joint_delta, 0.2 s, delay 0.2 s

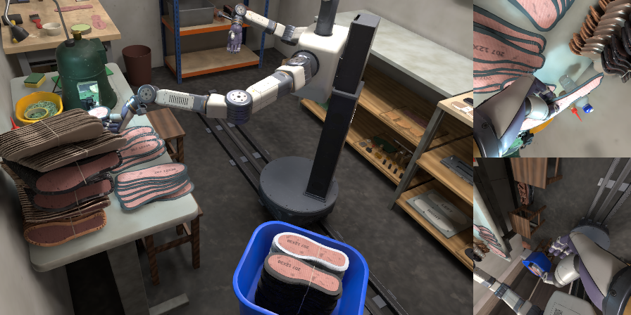R joints 59 39 -43 82 -65 95 -78, 534 -114 913, -41 91 2, 12 7 -99, 47, tips 15 16 125, 21 78 126, 5 78 125, -13 78 121, -28 80 109. L joints 74 73 -71 61 -129 44 32, 633 778 916, 82 58 3, 6 -13 99, 0, tips 15 -38 125, 21 -53 126, 4 -52 125, -13 -49 122, -28 -50 109. Torso joints 535. Base. Camera -250 1540 1706, 30 -70 -65, -90 -44 6

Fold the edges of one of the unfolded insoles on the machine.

R500501501500501500500499t500500499i500500500m500500500r500500501l500500500 L550357504267456486478500t500488496i499508497m500501499r500502499l500500500
